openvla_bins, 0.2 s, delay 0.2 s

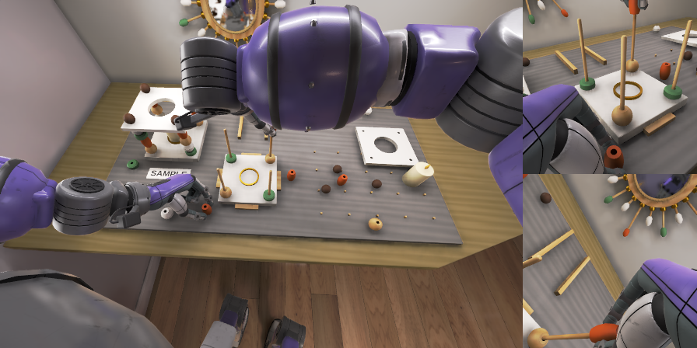R 21 -106 449, 47 46 75, 0 -85 52, 8, tips 15 30 124, 16 60 125, 7 45 63, -10 43 56. L -131 79 488, 48 59 64, -34 80 -49, 10, tips 15 -28 125, 15 -62 126, 7 -44 74, -10 -40 66. Base. Head 20 59. Camera 493, 0 -52 -86

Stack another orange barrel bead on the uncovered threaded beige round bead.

128 129 130 128 105 142 0 128 128 128 128 128 128 128 128 128 128 128 128 128 128 127 128 128 128 0 129 118 125 129 136 125 128 128 126 128 128 126 128 128 128 128 128
